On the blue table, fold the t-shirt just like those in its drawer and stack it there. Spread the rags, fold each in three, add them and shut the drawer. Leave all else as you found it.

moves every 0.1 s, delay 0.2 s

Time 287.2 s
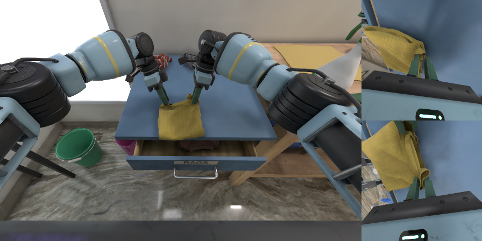C551 R521604357478595478500522598015e570551301 L492603357534592479501522597015e437545302 E500552

R500480498507500500500 L500479499506500500500
R500485498504500500500 L500485499504500500500e491488498
R500492499502500500500 L500493499e494493498
Le498497499
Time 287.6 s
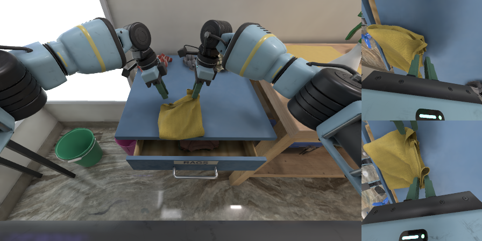C551 R521596357478597490500510599015e579549301 L493595357534594490500511599015e429539301 E500552

hold
hold
hold
R500500500
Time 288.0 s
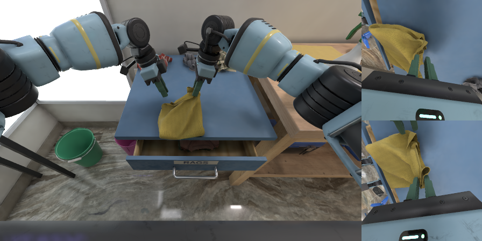C551 R521593357478597492500509600015e581548301 L493593357534594491500509600015e427537300 E500552

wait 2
R500502499499500500500
R500505497498500500500
R499508494497500500500
R499509493496500500500
R500510493495500500500
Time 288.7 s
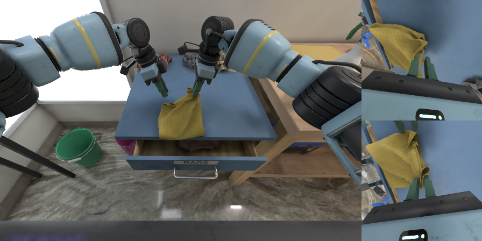C551 R521594356477597490500510599015e580548301 L493593357534594491500509600015e427537300 E500552

R500510493496500500500
R499510493497500500500
R499510494497500500500
R500511494497500500500
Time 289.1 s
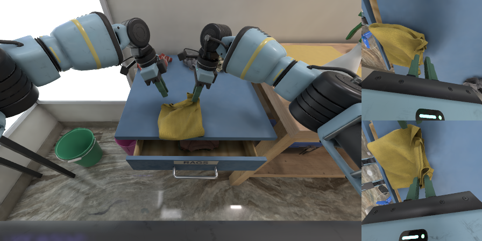C551 R520599353478596484500516599015e580551301 L493593357534594491500509600015e427537300 E500552

R500510494498500500500
R500508495
R500506497499500500500
hold
